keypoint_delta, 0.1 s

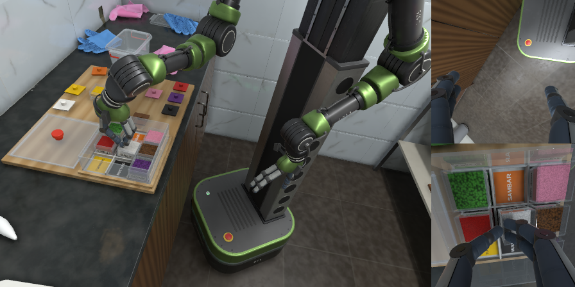R -205 605 579, 7 100 0, 99 -7 -15, 0, tips 0 -9 146, 12 9 147, -12 9 146. L 278 750 563, -35 93 -15, 85 38 36, 126, tips 0 75 145, 12 -74 147, -12 -74 147. Base. Camera 1537, 9 71 70, 99 -12 0

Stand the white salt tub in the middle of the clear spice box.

R503497500493500500505499498t500496500i500504500m500504500 L500500500 B500500500
